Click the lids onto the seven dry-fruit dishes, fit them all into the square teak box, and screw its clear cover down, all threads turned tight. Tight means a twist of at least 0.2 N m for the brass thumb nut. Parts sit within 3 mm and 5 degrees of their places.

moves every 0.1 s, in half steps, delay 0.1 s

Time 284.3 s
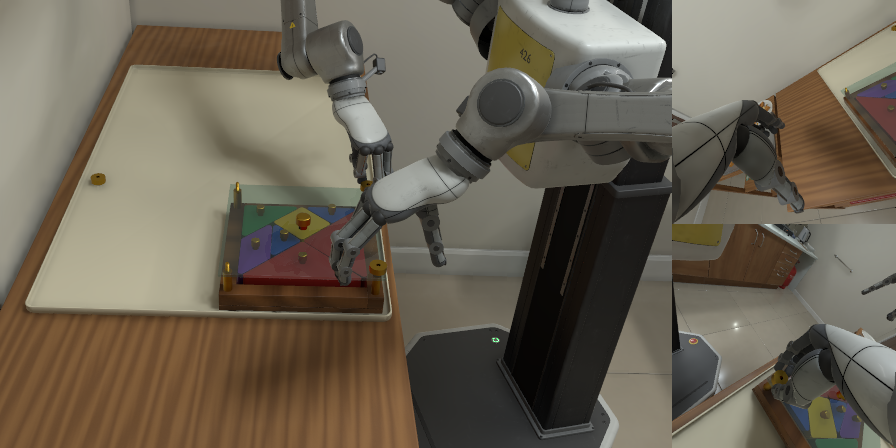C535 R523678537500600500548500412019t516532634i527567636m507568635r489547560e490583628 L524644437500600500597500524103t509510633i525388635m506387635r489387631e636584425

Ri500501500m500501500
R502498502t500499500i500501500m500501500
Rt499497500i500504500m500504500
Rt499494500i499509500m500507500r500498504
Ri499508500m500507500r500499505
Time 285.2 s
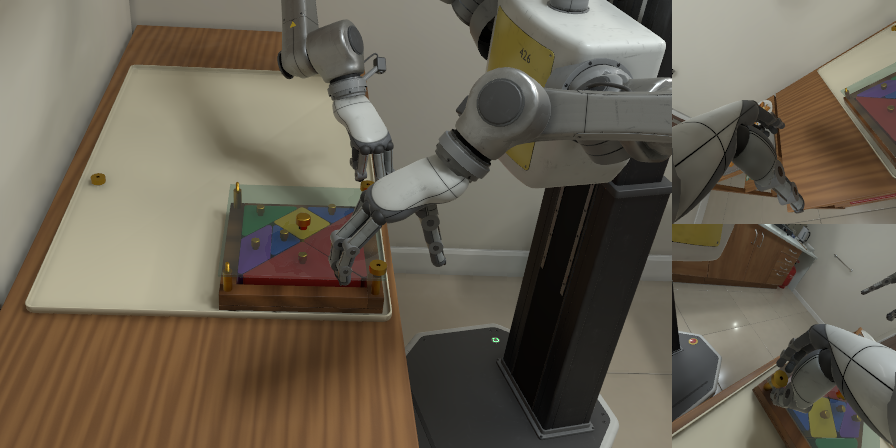C535 R523678537500600500548500412034t514525634i526576636m507576635r489545568e490582628 L524644437500600500597500524103t509510633i525388635m506387635r489387631e636584425

R502482500500472500500
R502494502500444500500
R500500502500416500500
R500500502500400498500
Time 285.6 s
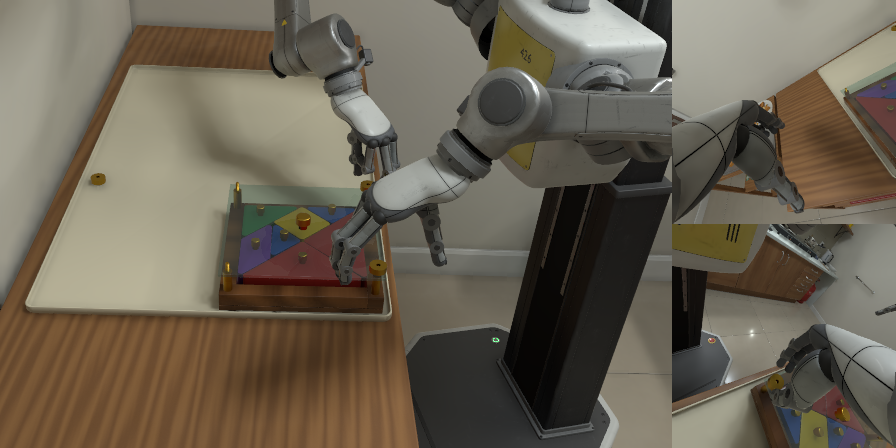C535 R523675537500600500572500431035t514525634i526576636m507576635r489543571e488588629 L524644437500600500597500524103t509510633i525388635m506387635r489387631e636584425

R502500500500394498500
R504498501500392500500
R504498501500392500500
R504500501502392500500e512504392
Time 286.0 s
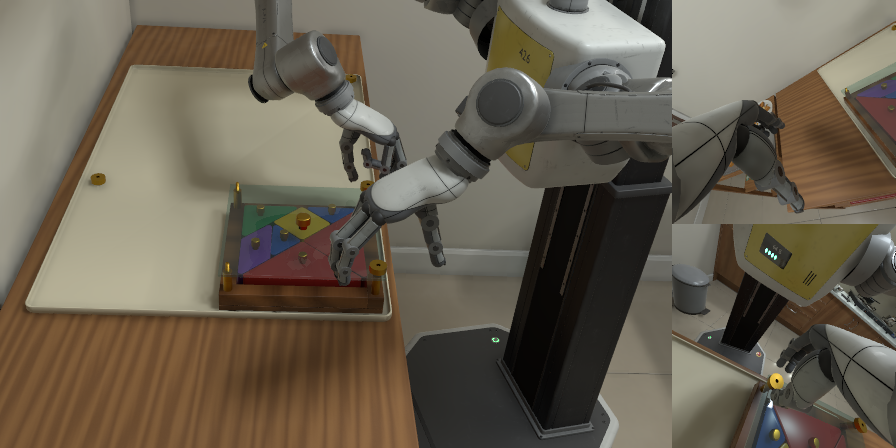C535 R523675537501600499600499504035t514525634i526576636m507576635r489543571e484600615 L524644437500600500597500524103t509510633i525388635m506387635r489387631e636584425

R502500502502392502500
R502500502502392502500
R504498503502392502500
R502498502502392502500
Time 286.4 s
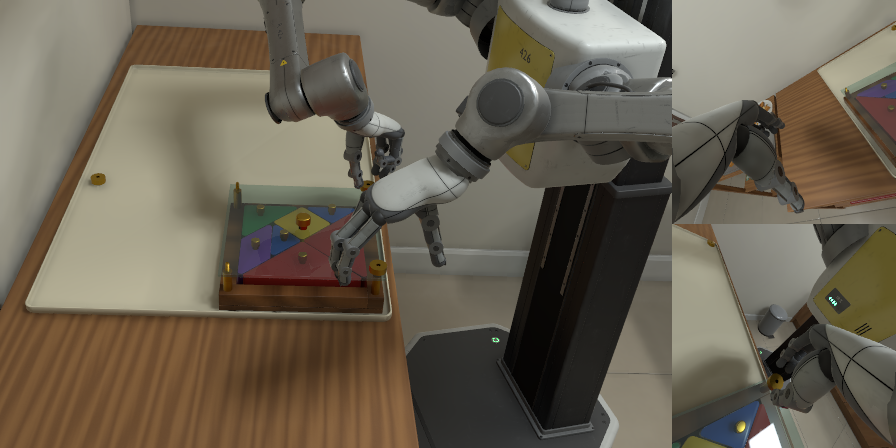C535 R523675537501600500566499575035t514525634i526576636m507576635r489543571e487600594 L524644437500600500597500524103t509510633i525388635m506387635r489387631e636583425

R502498500500392502500e533472434
R502500500500392502500e544444440
R504500503501392504500
R503498505501392504500e531454471
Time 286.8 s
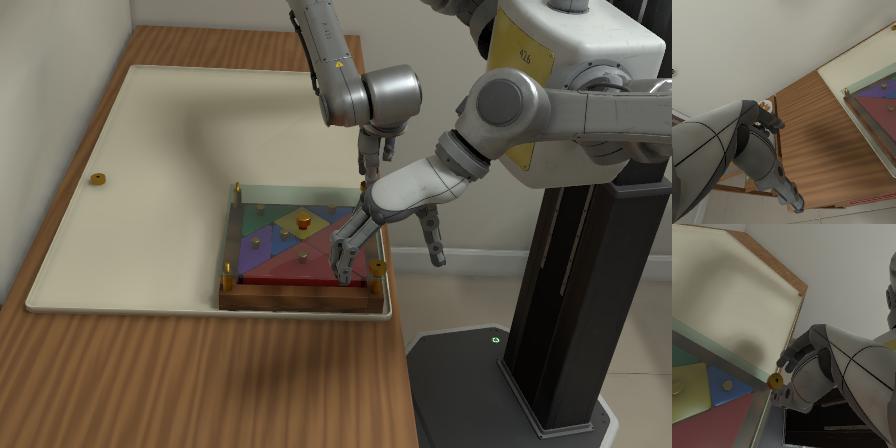C535 R523675537501600500490500600034t514525634i526576636m507576635r489543571e494593580 L524644437500600500597500524103t509510633i525388635m506387635r489387631e636584425

R502498502500392502500
R500498502500392500500
R500498502500392500500
R502498502500394502500e504464527
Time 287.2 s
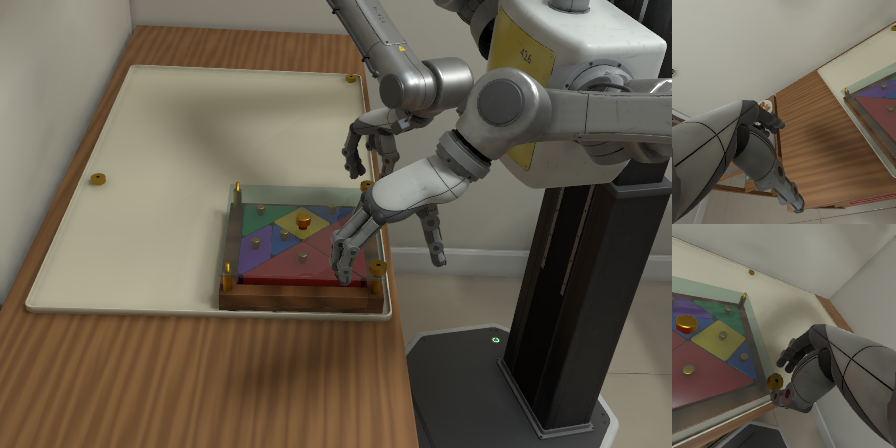C535 R523675537500600501420500560035t514525634i526576636m507576635r489543571e499585578 L524644437500600500597500524103t509510633i525388635m506387635r489387631e636584425

R504498503498394502500
R503498505498394500500e478486569
R501498504500394500500
R499498504500394500500
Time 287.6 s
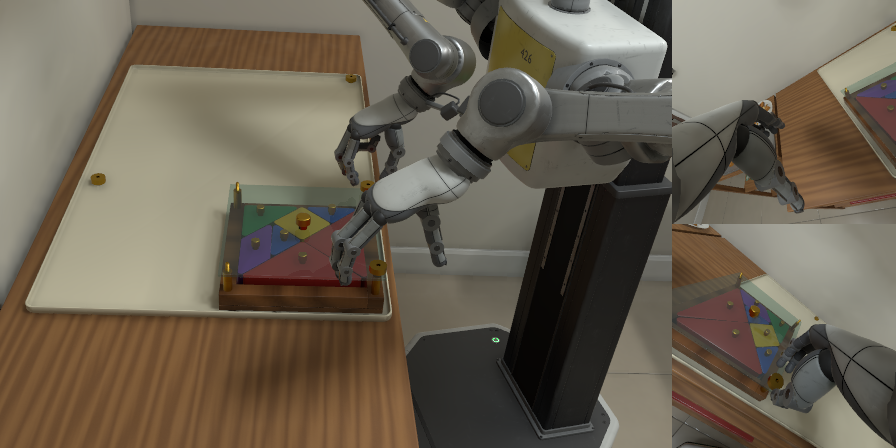C535 R524675537500600500401500483035t514525634i526576636m507576635r489543571e497579588 L524644437500600500597500524103t509510633i525388635m506387635r489387631e636584425

R502498502498392500500
R501500504498392498500
R501500504498394498500e492496622
R501498504498398498500
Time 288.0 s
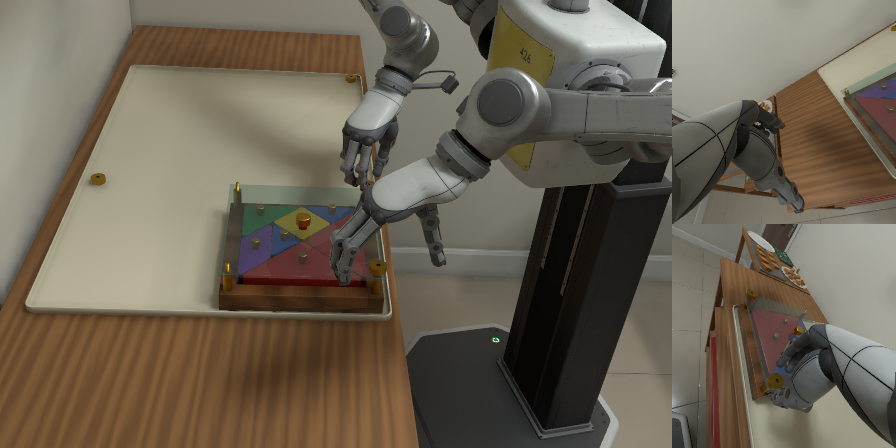C535 R523675537499600501445500417034t514525634i526576636m507576635r489543571e492579612 L524644437500600500597500524103t509510633i525388635m506387635r489387631e636584425

R502498502498414498500
R500500500499436496500t500501500i500497499m500499500
R498510498497466495500t501504500i500494499m500496500
R498520498496490497500i500495500
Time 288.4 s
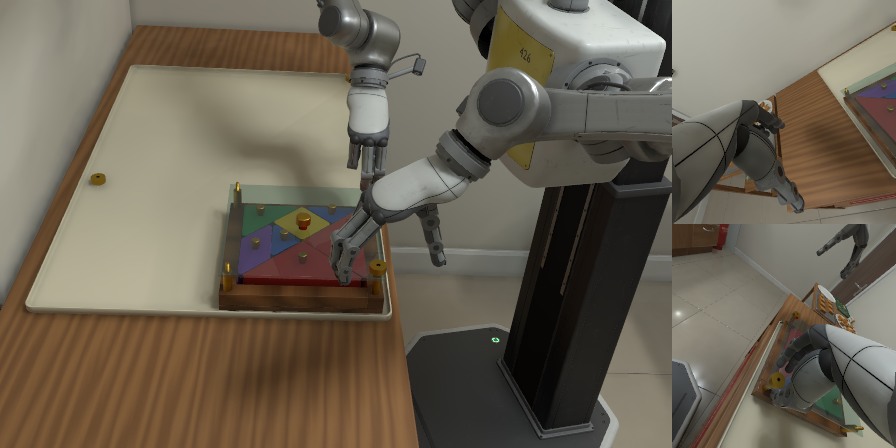C535 R523675537499600500500500400033t514526634i526575635m507576635r489543571e495573624 L524644437500600500597500524103t509510633i525388635m506387635r489387631e636584425

R500518502t501504500i500496500m500496500
Rt501503500i500496500m500496500
R502500502t501503500m500496500
Rt500501500m500496500
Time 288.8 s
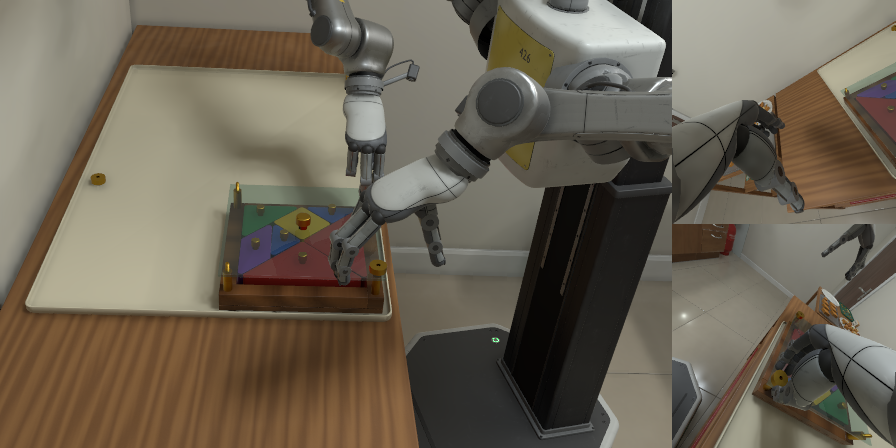C535 R523678537500600499502499400023t515530634i526569635m507570635r489543571e493575624 L524644437500600500597500524103t509510633i525388635m506387635r489387631e636584425

Rt501510498i499496499m500497499r500500499
R502500502500504500500t502525492i498490497m499491496r500500497
R503500505500526500500t504535485i497484494m499486493
R504500503500552500500t503531487i498486495m499488494r500500497
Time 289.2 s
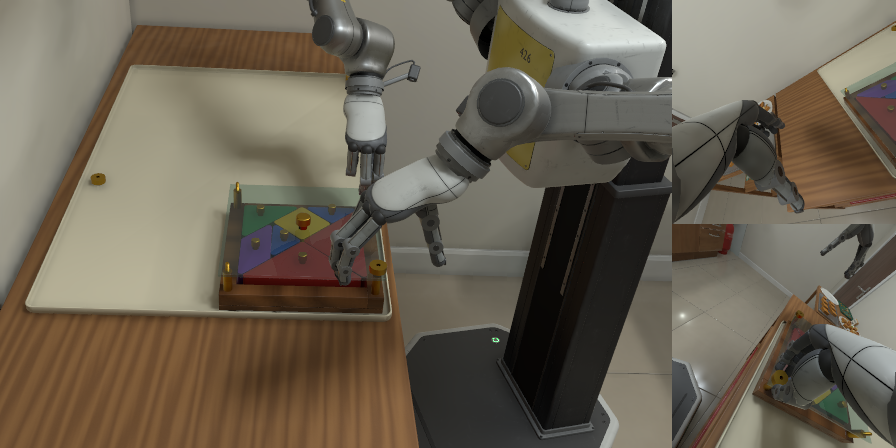C535 R523679537500600500498500400018t516533634i525567635m506568634r489543569e493576624 L524644437500600500597500524103t509510633i525388635m506387635r489387631e636584425

R502500502500576500500t503529489i498485495m500486494r500500497e481542468
R502498500500594502500t502526490r500500497
R502498498500602502500t502524491i498486495m500487495r500500497
R500498500500602502500t501521492i498489496m499490496r500501497e505516381
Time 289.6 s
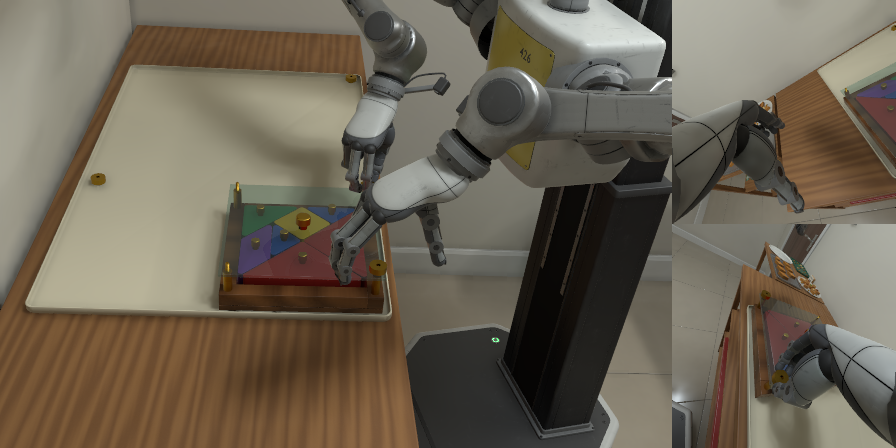C535 R524679537501600500442500419017t516534634i526567635m507568634r489543566e489584618 L524644437500600500597500524103t509510633i525388635m506387635r489387631e636584425

R502498502502602502500t501519494i498491497m499492497r500501497
R502498502502602502500t501517495i498492498r500501497
R502500502502604502500t501516495i499493498m500493497r500501498
R502500502502602502500t500516495m500493498e531506410
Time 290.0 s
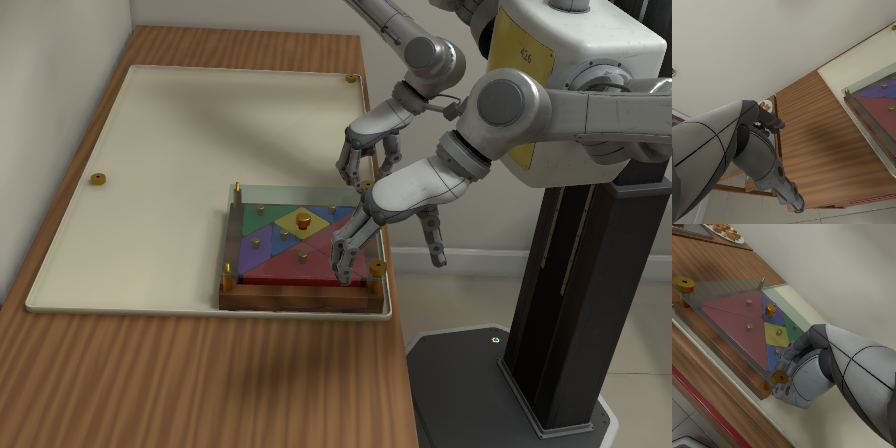C535 R523679537500600499402500482018t516532634i525566635m506568634r489544562e491588594 L524644437500600500597500524103t509510633i525388635m506387635r489387631e636584425

R502498502502602502500t500516496m500494498r500502499e537484425
R502498502502602502500t500517495m500493498e536480441
R502500502502604500500t500517495
R501500504500604500500t500516495e510506475
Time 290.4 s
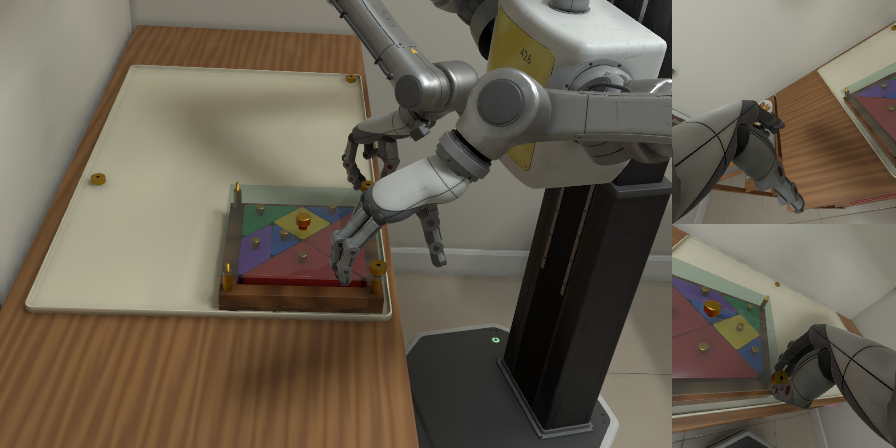C535 R523679537499600500417499556018t516533634i526566635m507568635r489546561e497587578 L524644437500600500597500524103t509510633i525388635m506387635r489387631e636584425

R499500504500602500500t500515496e509498485
R502500502500600500500t500515496i498494498m499494497
R502498502500602498500t500515495
R501500504500602498500t500514496
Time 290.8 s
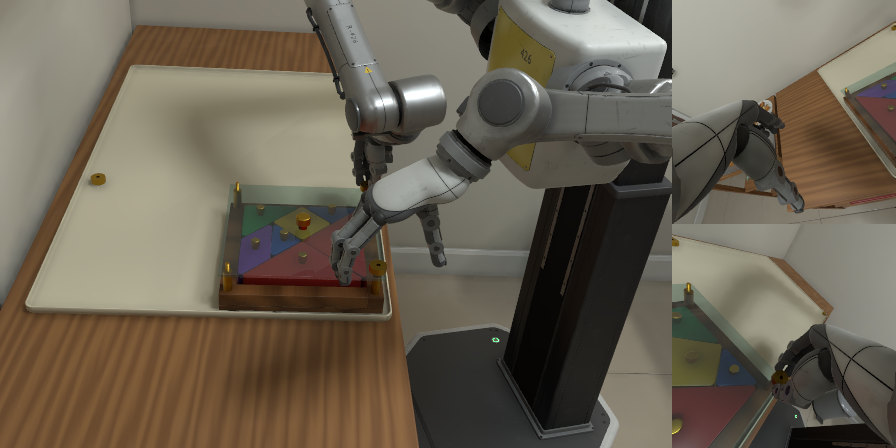C535 R523679536499600500479499598018t516533634i526567635m507568635r489546560e498589575 L524644437500600500597500524103t509510633i525388635m506387635r489387631e636584425

R501500504500602500500t500515496i499493498e473524538
R502498502500602500500t500518495i499492498m500493498
R502498502498600500500t500520494i499491497m500492497e465530563
R501500504498600500500t500520494m500491497
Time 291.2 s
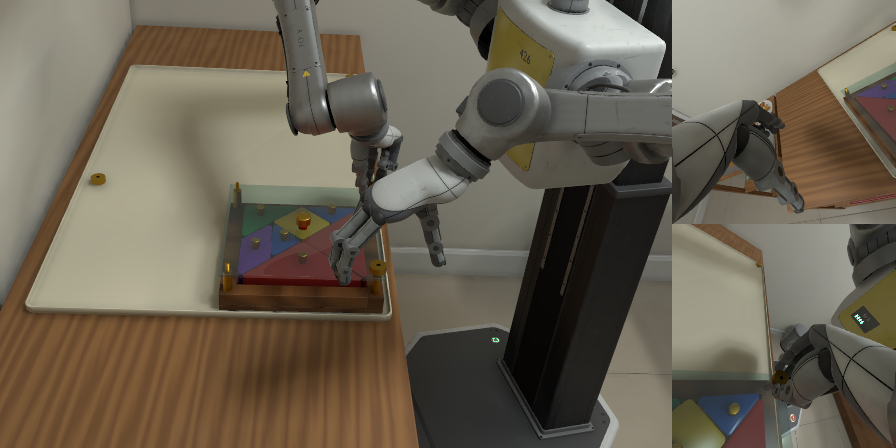C535 R523679536500600501554499584018t516533634i526567635m507568635r489546560e492594584 L524644437500600500597500524103t509510633i525388635m506387635r489387631e636584425

R503500505498600500500t500518494
R503500505498600500500t500517495i498492498m500492497
R501500504498602500500t500516495i499493498
R501500504498602498500t500516495m500493497
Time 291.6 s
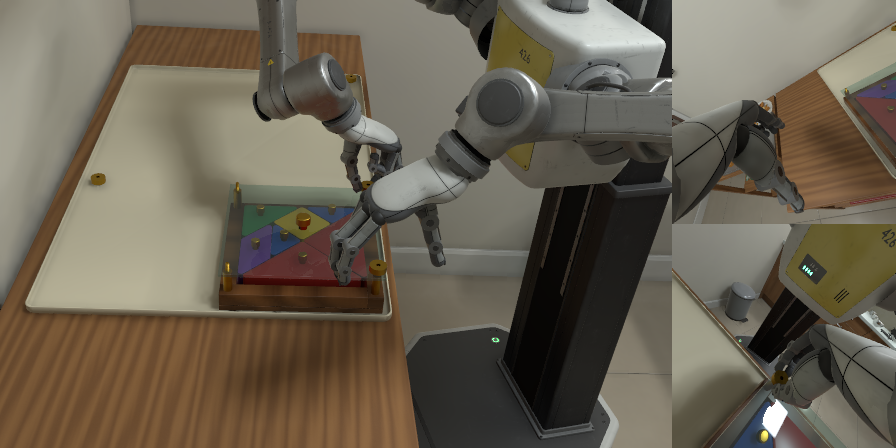C535 R523679537500600501597500523018t516532634i526566635m507567635r489546560e486598601 L524644437500600500597500524103t509510633i525388635m506387635r489387631e636584425

R502500502498600500500t499515496i499494498m499494498
R502500502498600500500t499514496
R504500503498602500500t499514496
R504500503498598502500t499514496m500494498
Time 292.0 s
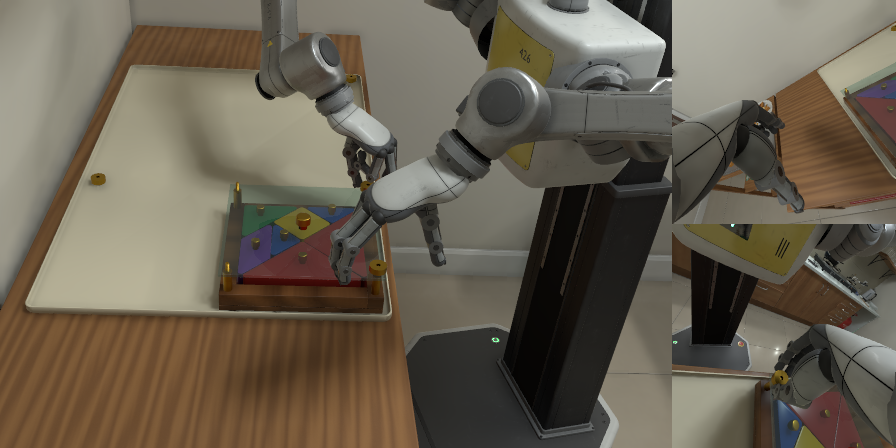C535 R523679537501600501586500448018t516532634i526566635m506568635r489546560e485595621 L524644437500600500597500524103t509510633i525388635m506387635r489387631e636584425

R502500502498582502500t499514496
R502498502498564502500t499511497i499496499m500496498
R502498502498536502500t500504499i500499499m500498499
R502498502t500499500i500501500m499500500
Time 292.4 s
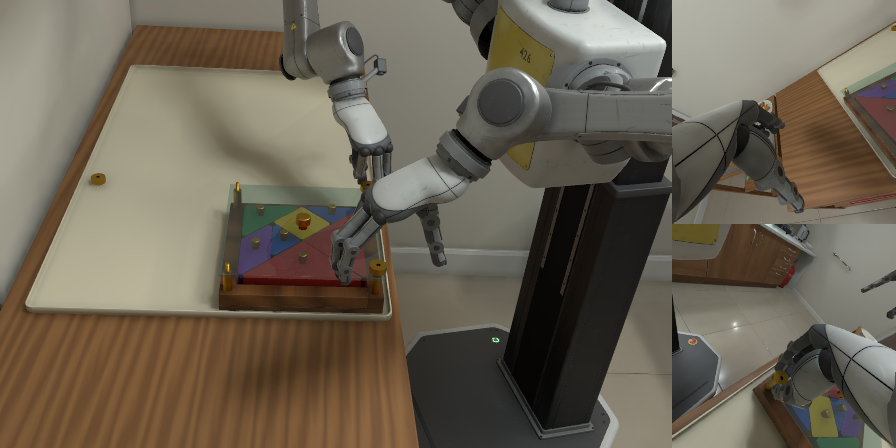C535 R523679537500600500544500410019t516532634i526566635m506568635r489546560e491581626 L524644437500600500597500524103t509510633i525388635m506387635r489387631e636584425

Rm500501500
Ri500501500m500501500
R502498502500500500500t500499500i500501500m500501500
Rt500497500i500503500m500503500
Rt499494500i500507500m500506500r500499503
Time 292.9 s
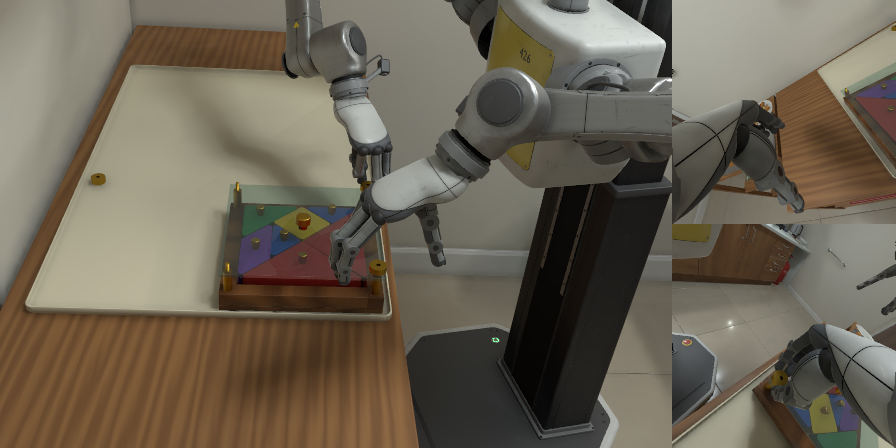C535 R523679537500600500543499410022t515530634i526568635m506569635r489546560e492579626 L524644437500600500597500524103t509510633i525388635m506387635r489387631e636584425

Rr500498506
Rt500497500i499505500m500504500r500497507
R502496502r500498507
R504484503r500499505
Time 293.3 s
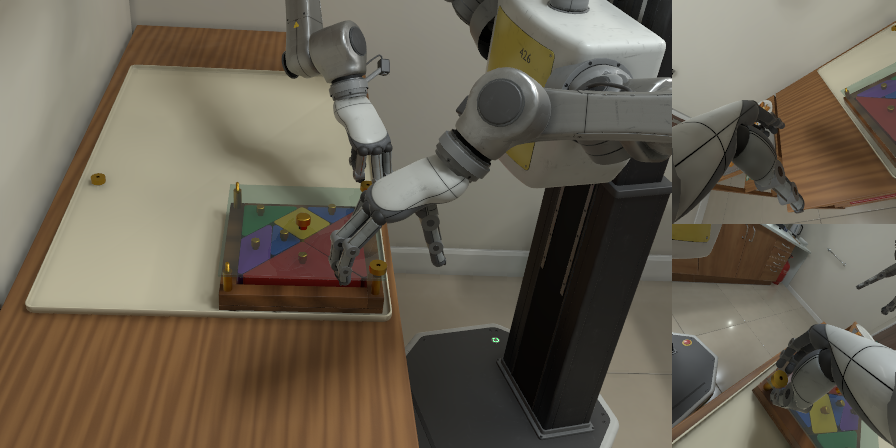C535 R523679537500600500543500410034t514525634i526575635m506575635r489544566e492579626 L524644437500600500597500524103t509510633i525388635m506387635r489387631e636584425

R503474505500496500500
R501480504500472500500m501500500
R502492502500446500500
R500500502500420500500t500501500e466576484
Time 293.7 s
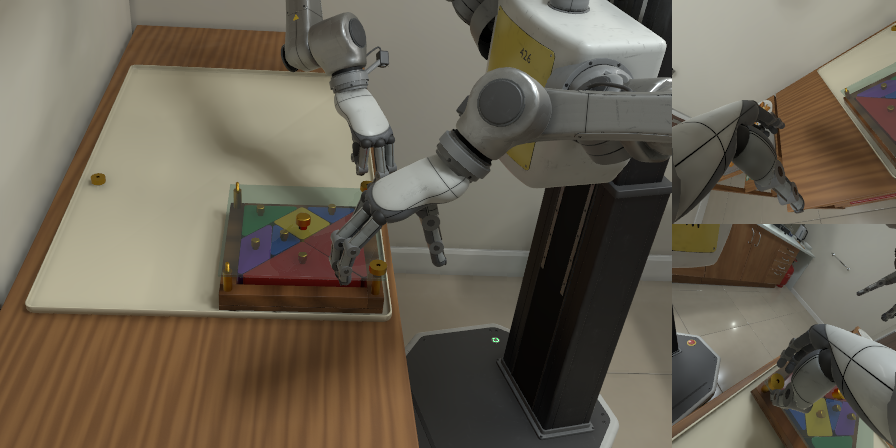C535 R524675537500600500551500414035t514525634i525576635m506576635r489543571e491579628 L524644437500600500597500524103t509510633i525388635m506387635r489387631e636584425

R500500500500402500500
R502500500500392498500
R504500501500392498500
R504498501500392500500
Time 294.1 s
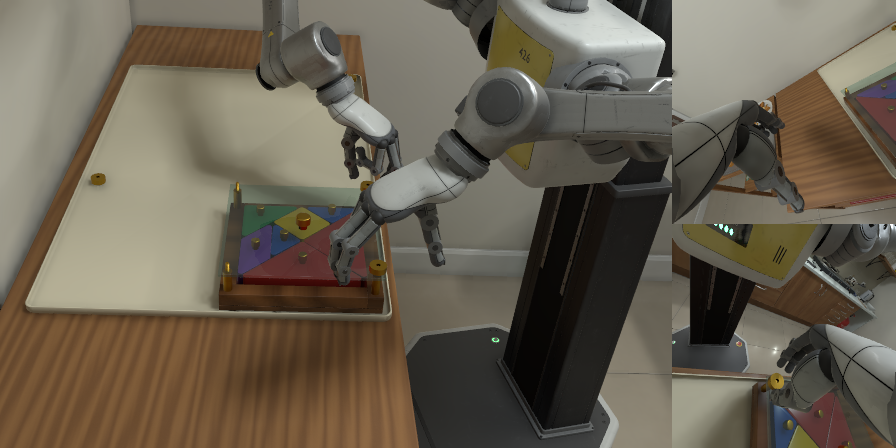C535 R523675537500600500594499467034t514525634i525576635m507576635r489543571e485594620 L523644437500600500597500524103t509510633i525388635m506387635r489387631e636584425

R504498503502392500500e510508392
R502500502502392502500
R502500500502392502500
R504500501502392502500
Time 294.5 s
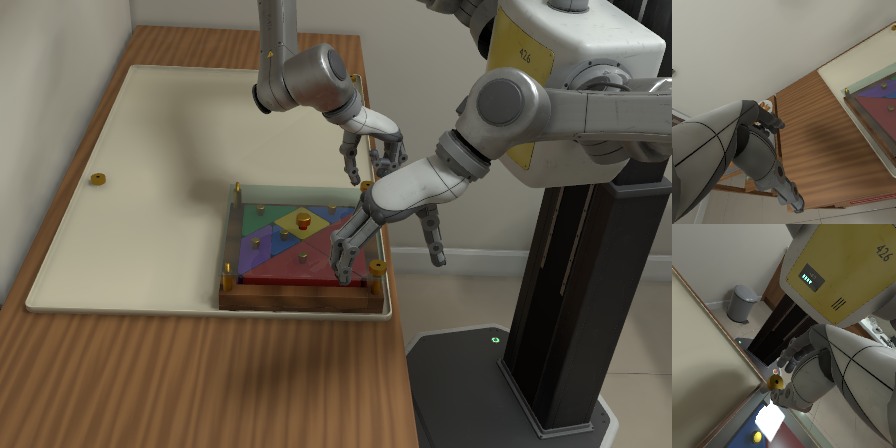C535 R523675537501600499589499545034t514525634i525576635m507576635r489543571e486597600 L524644437500600500597500524103t509510633i525388635m506387635r489387631e636583425

R504500503502392502500
R502498502502392502500e534476429
R502498502502392502500
R502498502499392504500e536462453
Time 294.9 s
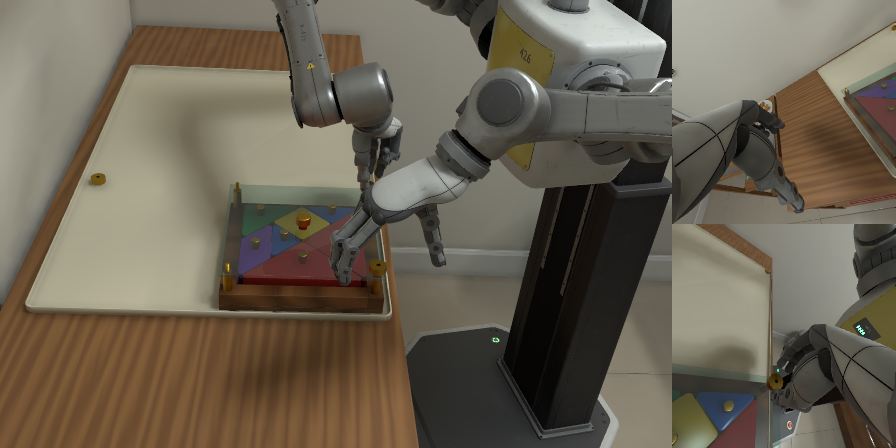C535 R523675537501600500528499596034t514525634i525576635m507576635r489543571e492595583 L524644437500600500597500524103t509510633i525388635m506387635r489387631e636583425

R504500503500392502500e543440462
R504498503500392502500
R502498502500392502500e526456492
R500498502500392502500
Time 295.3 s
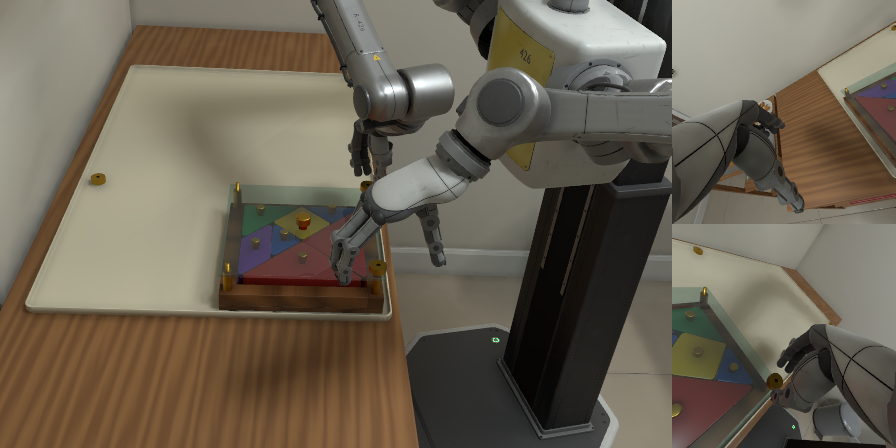C535 R524675537500600500449500586034t514525634i525576635m507576635r489543571e499585576 L524644437500600500597500524103t509510633i525388635m506387635r489387631e636584425

R501498504500392502500
R501498504500394500500
R502498502500394500500e480486560
R502498502498394500500
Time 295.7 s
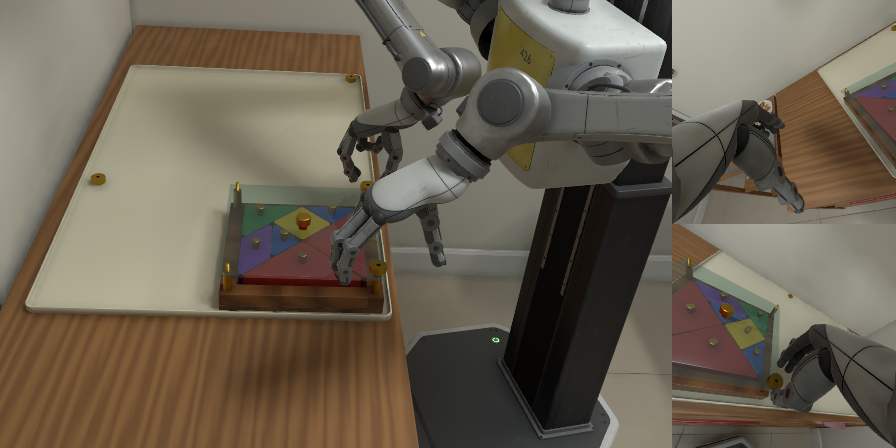C535 R523675537500600501402500521034t514525634i525576635m507576635r489543571e500578582 L524644437500600500597500524103t509510633i525388635m506387635r489387631e636584425

R501498504498394500500
R501498504498394500500
R501500504498392500500e480496622
R501500504500392500500
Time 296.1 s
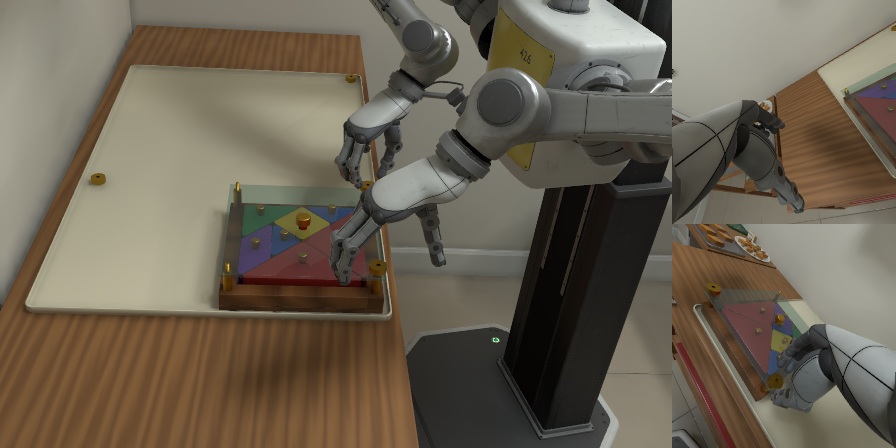C535 R523675537499600500417500444034t514525634i525576635m507576635r489543571e494576602 L524644437500600500597500524103t509510633i525388635m506387635r489387631e636584425

R501498504500396498500
R502498502499412496500e516472563
R500498500497432495500t500502500m500499500
R498510498496464497500t501505500i500496500m500496500
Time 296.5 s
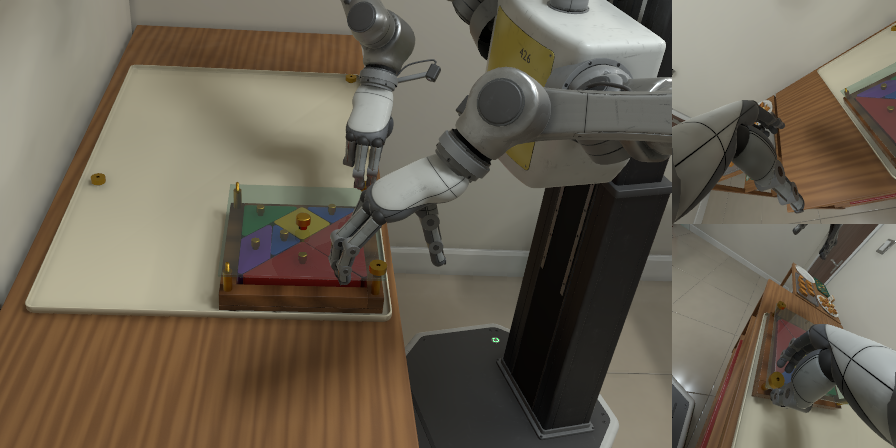C535 R524675537499600501480501402034t514525634i525576635m507576635r489543571e495572621 L524644437500600500597500524103t509510633i525388635m506387635r489387631e636584425

R498522500i500493500
R499518504498500498500t501504500i500496500m500496500
Rt501504500i500496500m500496500
R502500502i500497500m500496500
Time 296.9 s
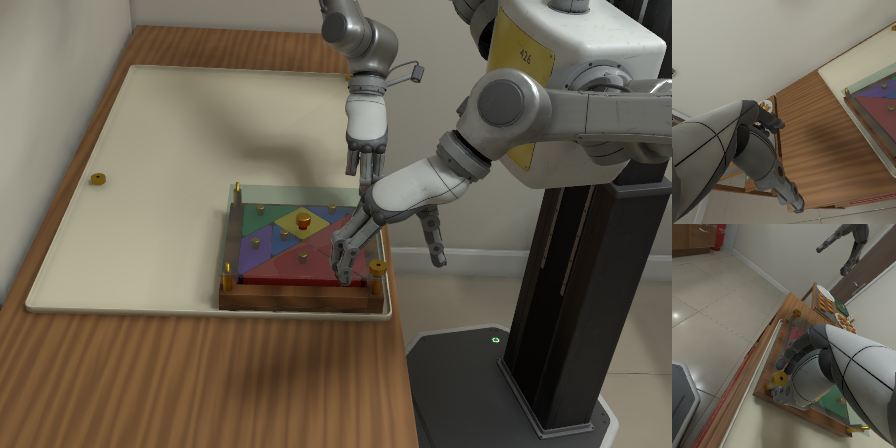C535 R523679537500600499496499400025t515530634i525570635m507572635r489543571e495572622 L524644437500600500597500524103t509510633i525388635m506387635r489387631e636584425

Rt500507498m499497499
Rt502523492i499490497m499491496r500501498
R504500503500504500500t504536484i498483494m499485493r500500497
R504500503502526500500t503532486i498485494m499487494r500500497
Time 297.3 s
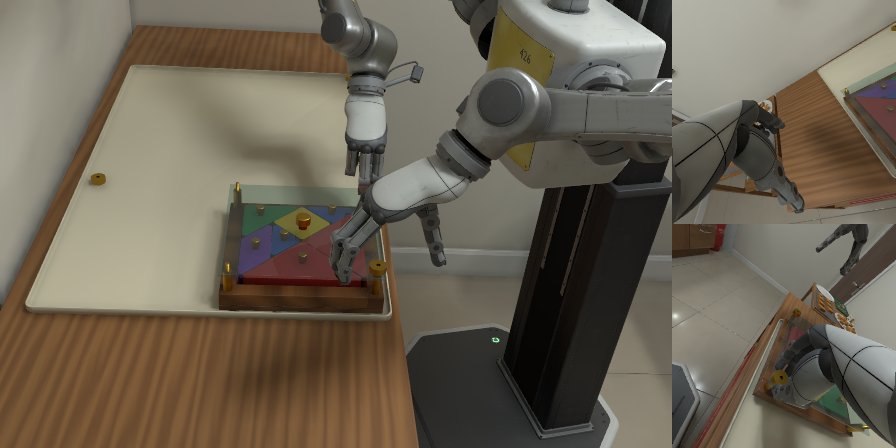C535 R523679537500600499496499400019t516533634i525568635m507568634r489543570e495573622 L524644437500600500597500524103t509510633i525388635m506387635r489387631e636584425

R504500501502554500500t503530488i498485495r500500497
R504498501500582500500t502528489m500489495r500500497e476546462
R504498501498600502500t502525491i498486496m500490497r500500497
R504498499498608502500t502523492i497487496m500491497r500501497e499522384
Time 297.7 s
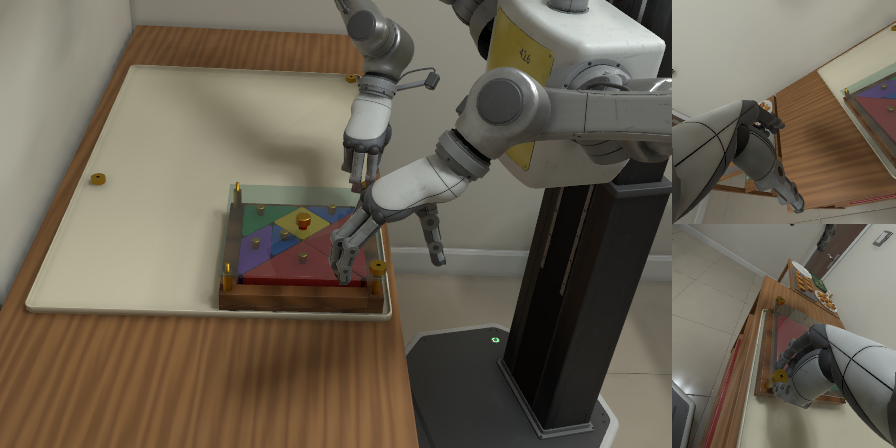C535 R523679537500600500460500408017t516535633i526568635m506567634r489544566e491580619 L524644437500600500597500524103t509510633i525388635m506387635r489387631e636584425

R502498498500608502500t501520493i498489496m500493497r500501497
R502500500502610502500t501517494i498491497m500494497r500501497
R502500500502610502500t501515496i499493498m500496499r500501497
R502498500502608502500t500514496e519528410
